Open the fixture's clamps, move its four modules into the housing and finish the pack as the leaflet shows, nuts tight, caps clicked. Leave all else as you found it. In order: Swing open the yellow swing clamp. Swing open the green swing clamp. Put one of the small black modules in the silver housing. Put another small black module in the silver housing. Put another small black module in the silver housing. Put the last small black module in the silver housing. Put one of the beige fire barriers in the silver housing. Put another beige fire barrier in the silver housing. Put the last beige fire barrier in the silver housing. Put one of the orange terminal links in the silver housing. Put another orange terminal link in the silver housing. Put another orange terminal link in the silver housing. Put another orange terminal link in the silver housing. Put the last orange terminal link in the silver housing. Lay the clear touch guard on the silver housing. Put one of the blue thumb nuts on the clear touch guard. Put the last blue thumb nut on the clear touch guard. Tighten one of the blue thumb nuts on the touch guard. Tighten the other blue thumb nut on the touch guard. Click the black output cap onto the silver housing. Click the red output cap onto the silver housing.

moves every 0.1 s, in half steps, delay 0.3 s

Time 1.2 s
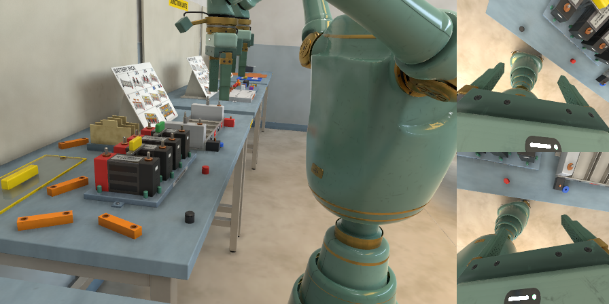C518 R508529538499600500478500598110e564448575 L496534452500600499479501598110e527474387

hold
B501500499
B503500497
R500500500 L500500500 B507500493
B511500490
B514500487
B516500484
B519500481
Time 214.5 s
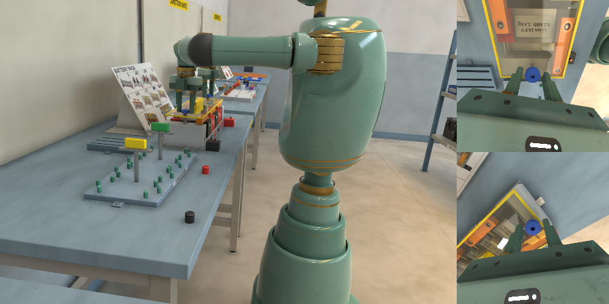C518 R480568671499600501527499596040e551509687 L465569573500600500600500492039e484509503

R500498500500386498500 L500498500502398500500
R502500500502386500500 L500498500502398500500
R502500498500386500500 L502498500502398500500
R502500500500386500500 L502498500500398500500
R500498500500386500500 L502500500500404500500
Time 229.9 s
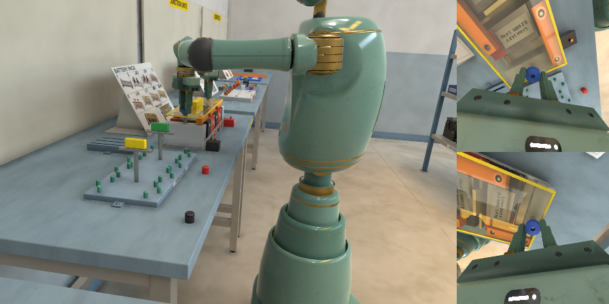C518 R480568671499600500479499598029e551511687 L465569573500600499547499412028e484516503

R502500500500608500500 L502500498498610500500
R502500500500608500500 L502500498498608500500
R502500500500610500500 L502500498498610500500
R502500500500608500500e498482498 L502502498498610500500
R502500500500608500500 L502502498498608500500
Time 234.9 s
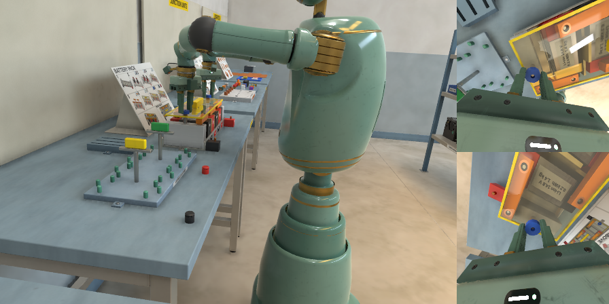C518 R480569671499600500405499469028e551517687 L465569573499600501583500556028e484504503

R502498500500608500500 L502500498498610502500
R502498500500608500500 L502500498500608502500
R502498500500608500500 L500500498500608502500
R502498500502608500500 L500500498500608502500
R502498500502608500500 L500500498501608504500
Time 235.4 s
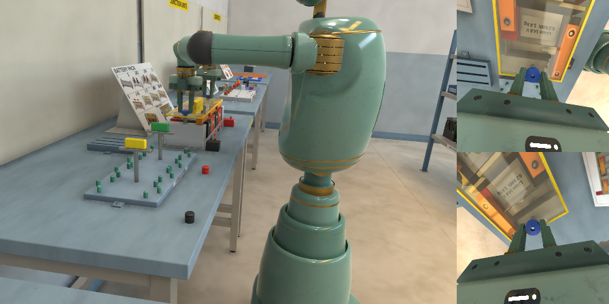C518 R480569671499600500425499567028e551513687 L465569573500600500590500456028e484512503

R502498500502610500500 L500500498501610504500
R502498500502610500500 L500500498500608502500
R502498500502608500500 L500500498500608502500
R502498500502608500500 L500500498500608502500
R502498500502608500500 L500500500500608502500
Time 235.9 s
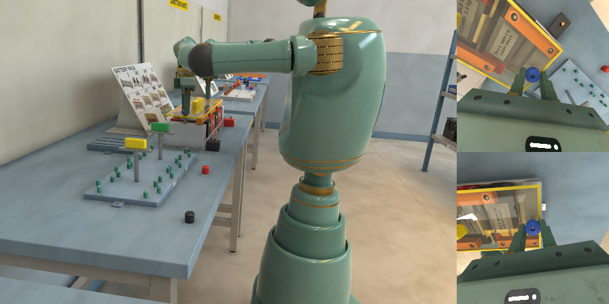C518 R480569671499600500520500598028e551510687 L465569573500600500507500400028e485520503

R502498500502608500500e498482498 L500500500500608502500
R502498500502608500500 L500500500498610502500
R502498500500608500500 L500502500498608502500
R502498500500580500500 L500502500500578502500
R502498500500536500500 L500502500500536502500
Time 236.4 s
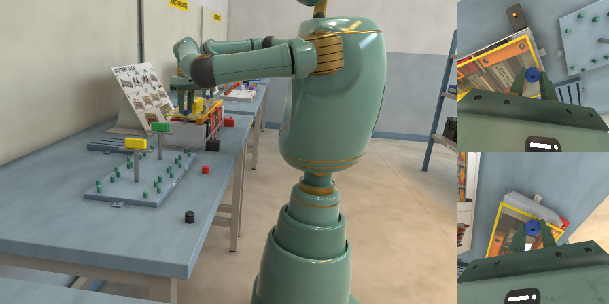C518 R480569671499600500595501532028e551506687 L465569573500600500417500444028e487527505

hold
hold
L500500500500500500500
hold
hold
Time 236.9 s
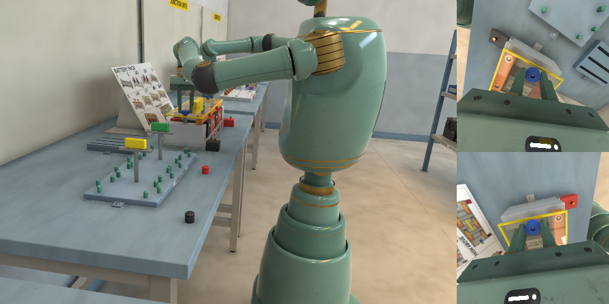C518 R480569671499600500599501485028e551505687 L465569573500600500401500488028e487530506

hold
R502498500500500500515 L502500500500498500515
R502498500500500500512 L502500500500498502511
hold
hold
R500500498500494500500 L502498500500494500500
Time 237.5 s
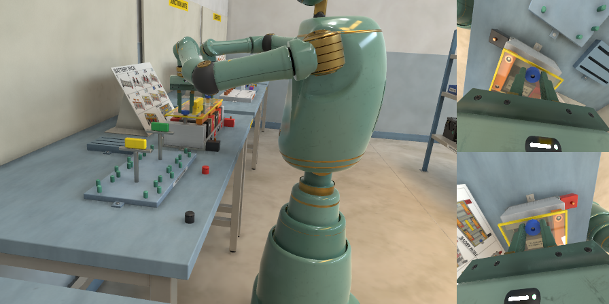C518 R480569671499600500599501485041e551505687 L465569573500600499401499488043e487530505

R500500498500458500500 L500498500500456500500
R502500500500414500500 L500498500500414500500
R502498500500394500500 L502500500500396500500
R502498500500392500500 L502498500500392500500
R500498500500392500500 L500498500500392500500
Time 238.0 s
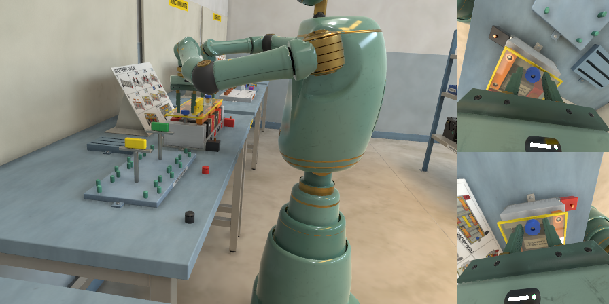C518 R480569671499600500600501508040e551507687 L465569573499600499406499465039e487527505

R500500500500392500500 L500498500500392502500
R502500500500392500500 L502498500500392502500
R502500500500392500500 L502498500502392500500
R500498500500392500500 L502498500502392500500
R500500500502392500500 L500498498500392500500
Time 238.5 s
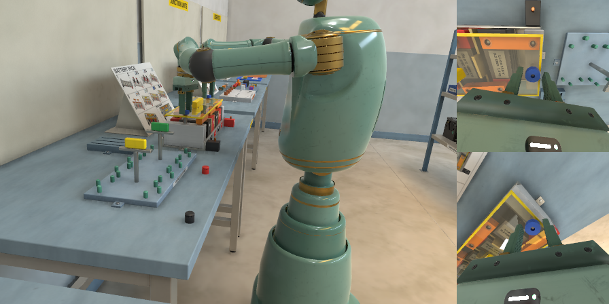C518 R480569671499600500543500590040e551510687 L465569573499600498483498402039e485518504

R502500500500392500500e500504500 L500498500500392500500
R502498500500392500500 L502498500502392500500
R500498500500392500500 L502498500502392500500
R500500498500390500500 L500498500500392500500
R500500498500392500500 L500498500500392500500
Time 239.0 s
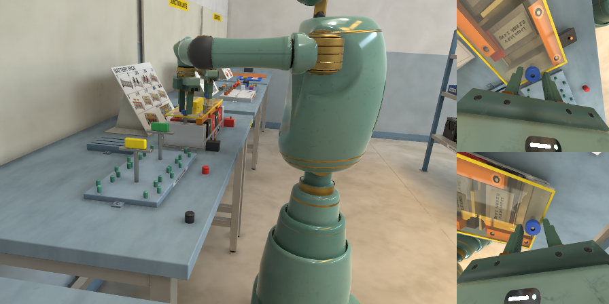C518 R480569671499600500444499583040e551513687 L465569573500600499576499436039e484510503

R502498500500396500500 L502498500502396500500
R502498500500420500500 L502498500502420500500
R502498500500448502500 L500498500500448498500
R502500500500462500500 L500500500500462498500
R500500500500464500500 L502498500500466500500
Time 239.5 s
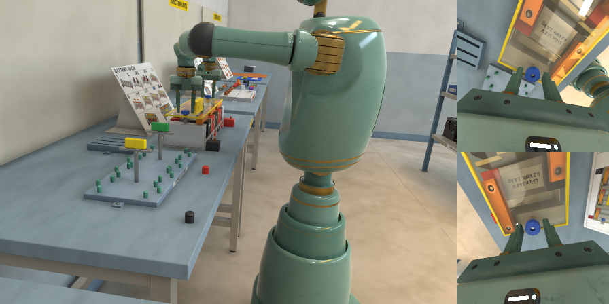C518 R480569671499600500400499497040e551516687 L465569573500600500595500530039e484503504

R500498498500464500500 L502498500500466500500
R502498498500462500500 L502498500500462500500
R502500500500438500500 L500500500500436500500
R500500500500408500500 L500500500502408500500
R500500500500394500500 L502498500502394500500
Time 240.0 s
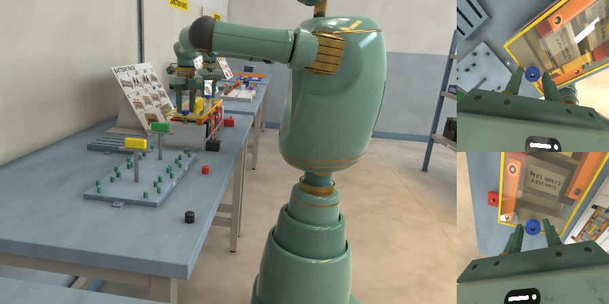C518 R480569671499600500409499459040e551517686 L465569573500600500577500563039e485500505

R502498498500396500477 L502498500500396500477
R502498500500434500500e500500500 L500498500500434500500
R500498500500476500500
L500498502502496500500
R500498500500506500500 L500498502502506500500
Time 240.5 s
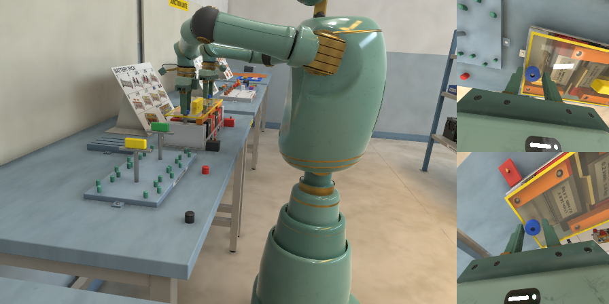C518 R480569671499600500470500405029e551520686 L465569572500600500503500600029e486493506

R500498500500542500500 L502498502500544500500
R500498500500582500500 L502498502500582500500
R500498500500578502500 L502498502500578500500
R500498500500554502500 L502498502500554500500
R502498500500540500500 L502498502500542500500
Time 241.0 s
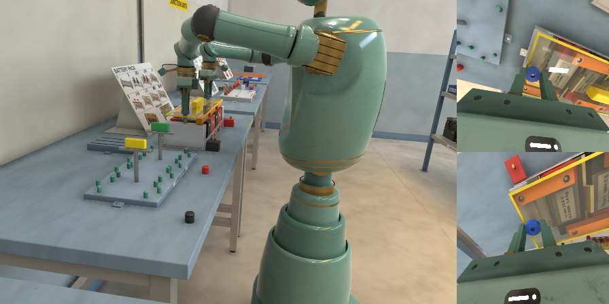C518 R480569671499600500454499411029e551519686 L465569572500600500520500598028e486496506

R500498500500536500500 L502498502500540500500
R500498500500536500500 L502498502500538500500
R500498500500540500500 L502498502500540500500
R500498500500564500500 L502498502500566500500
R502498500500588500500 L502498500500592500500
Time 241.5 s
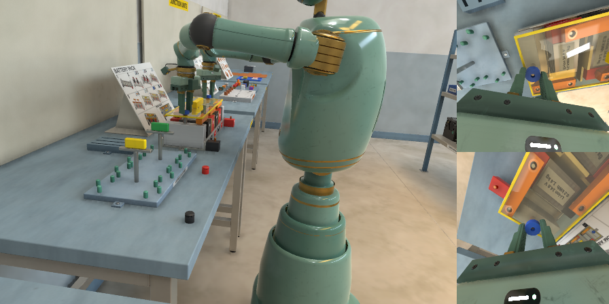C518 R480569671499600500418499443029e551517686 L465569572500600500563500578028e485500504

R502498500500578500500 L502498500500580500500
R502498500500552500500 L502498500500554500500
R502498500500538500500 L502498500500540500500
R502498500500536500500 L502498500500538500500
R502498500500536500500 L502498500500536500500
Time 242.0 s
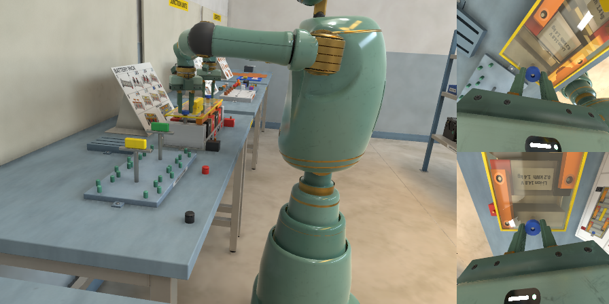C518 R480569671499600500400499502029e551516687 L465569573500600500597500526028e484505503

R502498500500540500500 L502498500500540500500
R502498500500564500500 L502498500500564500500
R502498500500592500500 L502498500498592500500
R502498500502604500500 L502498500498606500500
R502498500502604500500 L502498500500604500500
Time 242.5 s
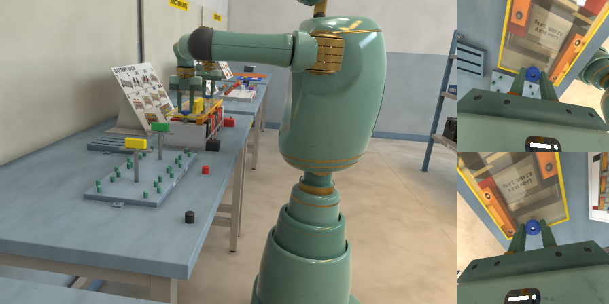C518 R480569671499600500408499540029e551515687 L465569573500600499599500486028e484509503

R502498500500582500500e498484500 L502498500500580500500
R502498500500552500500 L502498500500552500500
R502498500500538500500 L502498500500540500500
R502498500500536500500 L502498500500536500500
R502498500500536500500 L502498500500536500500
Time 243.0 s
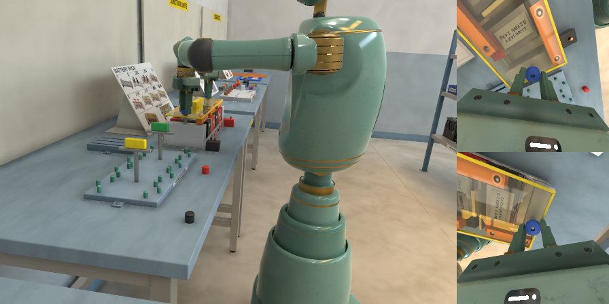C518 R480569671499600500474500596029e551511687 L465569573500600499551499414028e484515503

R502498500500540500500 L502500500500540500500
R502498500502564500500 L502500500500564500500
R502498500502588500500 L502500498500590500500
R502498500500578500500 L502500498500578500500
R502498500500554500500 L502500498500552500500
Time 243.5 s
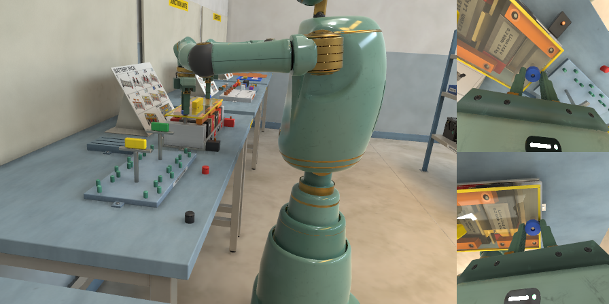C518 R480569671499600500517500599029e551510687 L465569573499600499510499401028e485519503

R502498500500490500500 L502498500500492500500
hold
hold
hold
hold
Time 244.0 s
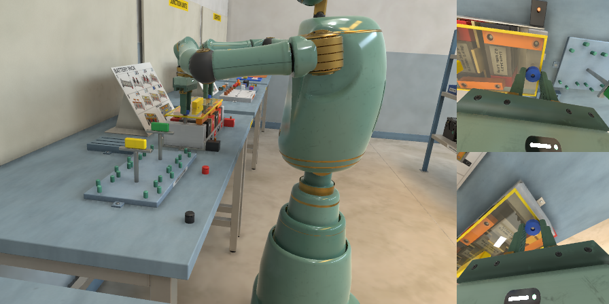C518 R480569671499600500544500590028e551510687 L465569573499600499481499402028e485521504

R500498500500520500500 L502498498500518500500
R500498500500542500500 L502498498500540500500
R502498498500550500500 L502498498500550500500
R502498498500552500500 L502500498500552500500
R502498498500552500500 L502500498498554500500
R502498498500552500500 L502500498498554500500
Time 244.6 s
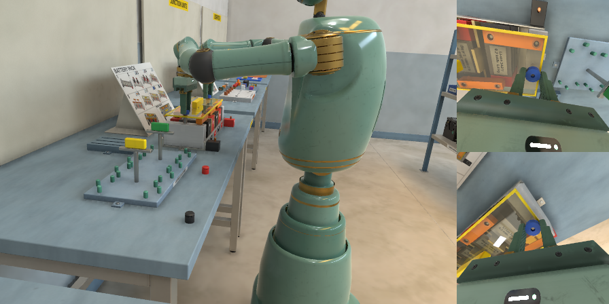C518 R480569671500600500560500580028e551509687 L465569573499600500464499407028e485522504

R502498498500552500500 L502500498500552500500
R500498500502548500500 L502500498500548500500
R500498500502530500500 L500500500500532500500
R500498500500512500500
hold
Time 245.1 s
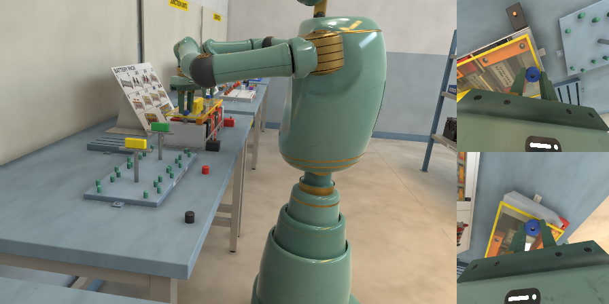C518 R480569671500600500590501544028e551508687 L465569573499600500426499433028e486526504

R500498498500504500500
hold
hold
R500498498500502500515 L502500500500504500514
R500498500500502500512 L502498498500502500512
hold
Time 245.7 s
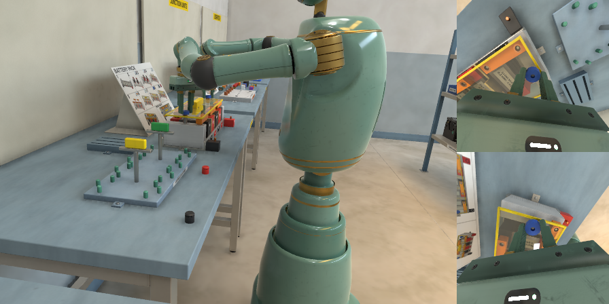C518 R480569671500600500593500537028e551508687 L465569573499600499420499440028e486526504

hold
R502500500500494500500 L500500500500494500500
R502500500500460500500 L500500500500460500500
R502500500500422500500 L500498500500424500500
R502498500500406500500 L502498500500406502500
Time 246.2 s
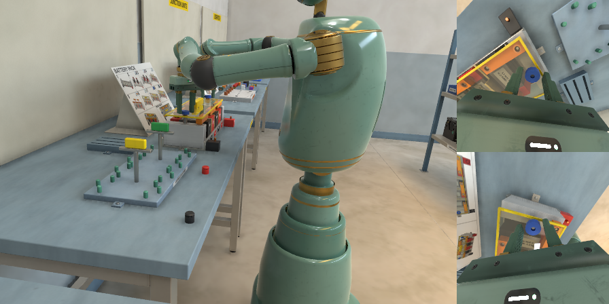C518 R480569671500600500593500538040e551508687 L465569572500600499421499439040e486526504

R502498500500404500500 L502498500500402502500
R500498500500404500500 L502498500502404500500
R500500498498410500477e500504500 L500498500502410500477
R502500498500444500500 L500498500500444500500
hold
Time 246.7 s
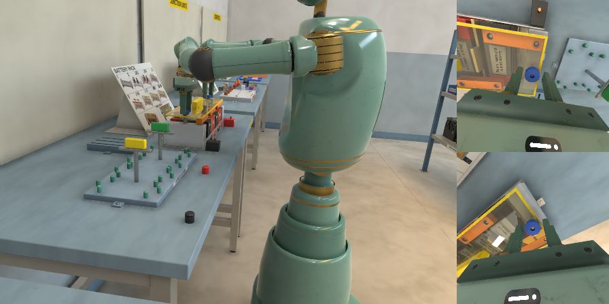C518 R480569671499600500533500594040e551511687 L465569572499600499493499400040e485519503

R502498500
R502498500500502500500 L502498498500504500500
R502498500500520500500 L502498498500522500500
R502498500500542500500 L502498498500542500500
R500498500500552500500 L502498498500552500500
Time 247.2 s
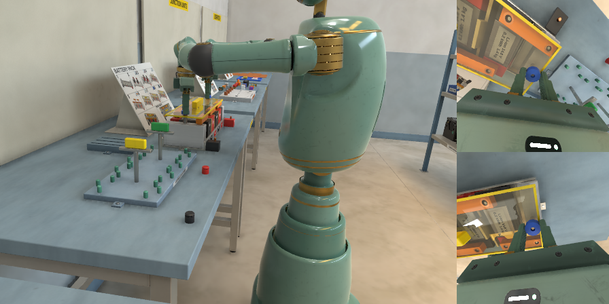C518 R480569671499600500510500600028e551511687 L465569573499600499517499401028e485517503

R500498500500554500500 L502498498500554500500
R500498500500554502500 L504498497498556500500
R502498500500554502500 L504498497498556500500
R502498500500554500500 L502498498500556500500
R502498500500550500500 L502500498500552500500e505520503
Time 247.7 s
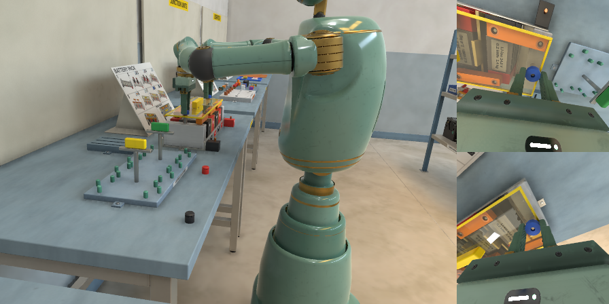C518 R480569671499600500554501584028e551510687 L465569573499600499471499404029e485520503

R500498500500532500500 L502500498498532500500
R500498500500514500500
hold
hold
R502498498502500500515 L500500498500504500514
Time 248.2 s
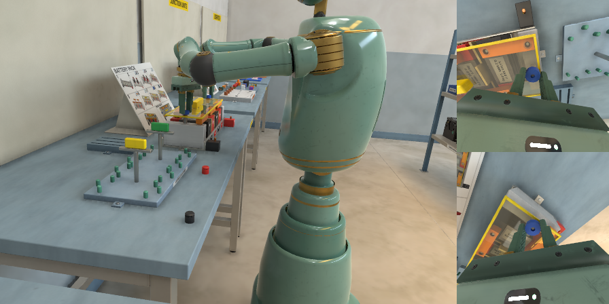C518 R480569671499600500575501566029e551509687 L465569573499600499446499416028e486523504

R502498498502500500511 L500500498500504500512
hold
L502498500
R500496500 L502494502
R500480500 L502476500
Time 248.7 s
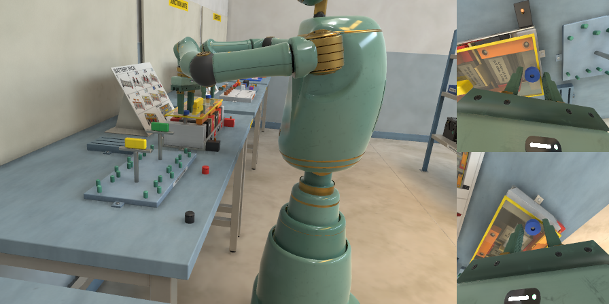C518 R480569671499600500575500566040e551509687 L465569572499600499445499417040e486524504

R504460499 L501456494
R523444494500496500500 L506456466500496500500
R545440488500490500500 L511468435500490500500
R570450480500482500500 L512492407500484500500
R591462474500478498500 L514514390500482498500
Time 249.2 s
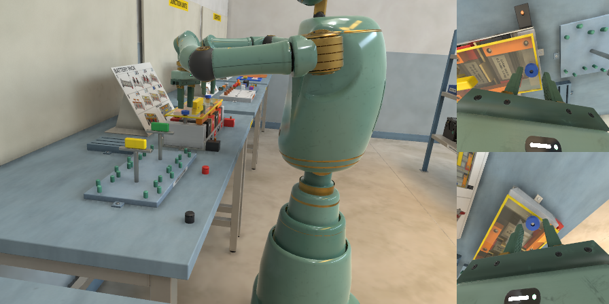C518 R482561671499600500575500567040e553506687 L465562570499600499445499416040e485518501

R601468472500476498500 L516524384500482498500
R603470472498474498500 L516526382500482498500
R601474472497474496500 L516526384500482498500
R593476476499476496500 L516526384498482498500e547518396
R574480481500482498500 L516526384498482498500
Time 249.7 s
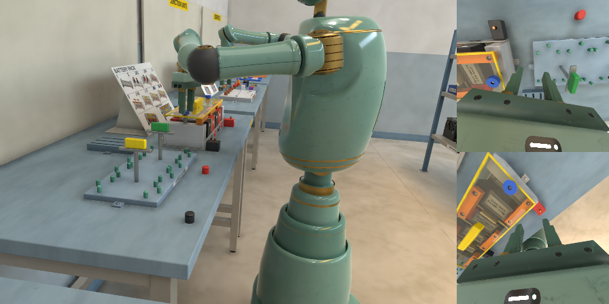C518 R508550664498600500558501582040e573504693 L469566538499600500461500408040e489520471

R551486487500488498500 L514526384500482498500
R527494493 L514526384500482498500
R510498496 L514526382498482498500
L516524384498482500500
L517524385500482500500
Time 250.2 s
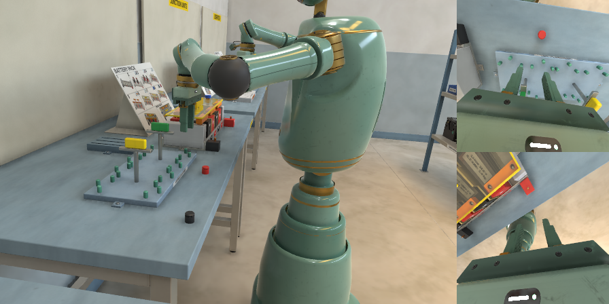C518 R523547660499600501547500588040e586506693 L473572509500600500476500403040e505523444

L515524386500482500500
L514524384500482500500
L515524386500482500500
L515524386498482500500
L515522386498484500500
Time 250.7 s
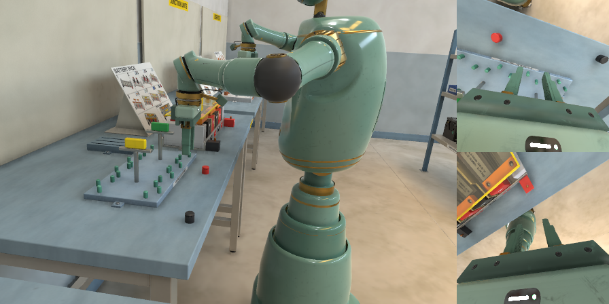C518 R523546660500600500547500588040e586506693 L477579477500600500493500400040e528518426

L515522386500484500500
L515522388500482500500
L514522394500482500500
R500500500 L512518415498486500500
L508512440498492500500
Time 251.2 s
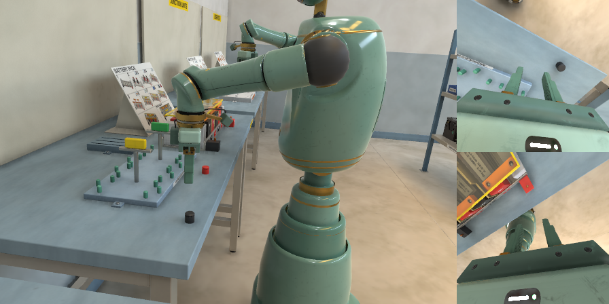C518 R523546660500600500547500588040e586506693 L481586446500600500510500400040e545508419

L505504469
L503500491500498500500
hold
hold
hold
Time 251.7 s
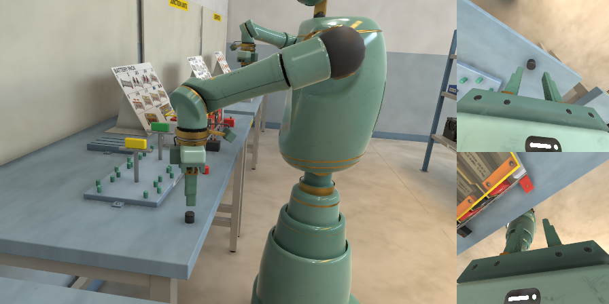C518 R523547660500600500547500588040e586506693 L483589432500600500517500401040e549506419

hold
L498500502
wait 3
L501516504
L501534506500498500500
L501538504
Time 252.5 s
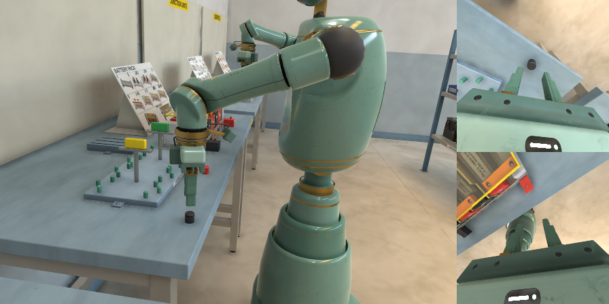C518 R523547660500600500547500588040e586506693 L483589432500600500517500401040e549506419

L502534502498498502500
L502530500
L500526502500500500500
L500518500
L500510498
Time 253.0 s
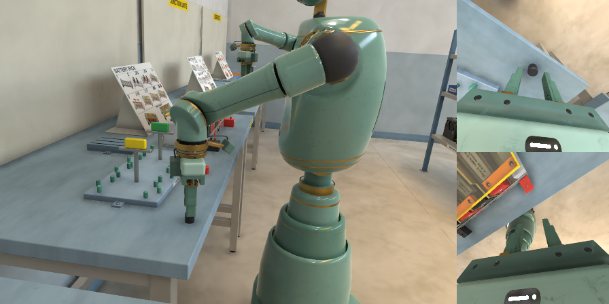C518 R523547660500600500547500588040e586506693 L483598433500600500519500402040e546509419

hold
hold
L500498502500500500470
hold
L500500500
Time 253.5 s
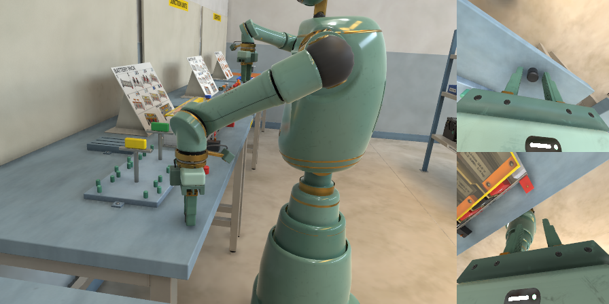C518 R523547660500600500547500588040e586506693 L483601433500600500519500402040e545510419

hold
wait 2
L502482514
L504468536
L508470568500498500500
L508478596
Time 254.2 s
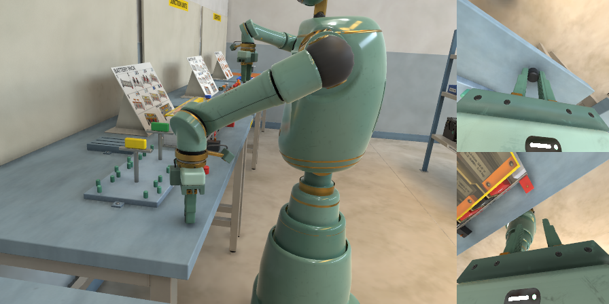C518 R523547660500600500547500588040e586506693 L483601433500600500519500402021e545510419

L507482610
L508484614
L508484614502500500500
L508482614e450532519
L510482616
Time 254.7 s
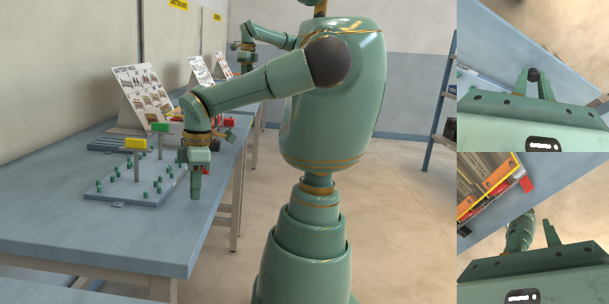C518 R523547660500600500547500588040e586506693 L485593456500600499519499402021e541513421

L508482614
L508484614
L510482614
L510482614
L510482614
